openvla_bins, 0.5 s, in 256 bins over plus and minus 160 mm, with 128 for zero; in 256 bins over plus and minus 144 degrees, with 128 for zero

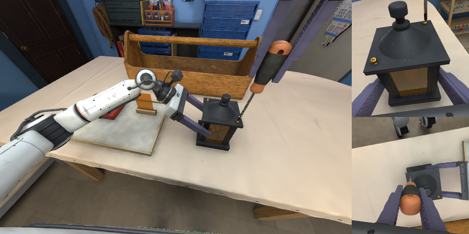R 186 -92 244, 0 69 72, -87 -36 34, 33. L 116 17 444, 81 51 30, -20 71 -68, 102. Base. Camera 416, 0 -69 -72

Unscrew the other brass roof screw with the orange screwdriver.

129 129 127 128 166 168 0 128 128 128 128 128 128 175 128 128 128
